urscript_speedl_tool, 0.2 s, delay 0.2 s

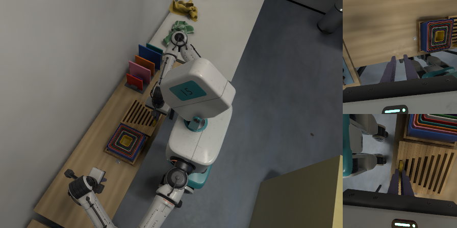R 32 1231 553, -2 100 -8, -91 1 42, 7. L -206 1084 155, 8 98 19, 38 -21 90, 24. Base. Camera 2172, 9 90 43, 99 -10 0

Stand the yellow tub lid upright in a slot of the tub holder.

speedl(in_tool([0.004, -0.001, 0.026, -0.04, -0.09, 0.00]), a=5) # right
rq_move(254) # right
speedl(in_tool([0.000, 0.000, 0.000, 0.00, 0.00, 0.00]), a=5) # left
rq_move(206) # left
set_base([0.000, 0.000, 0.00])
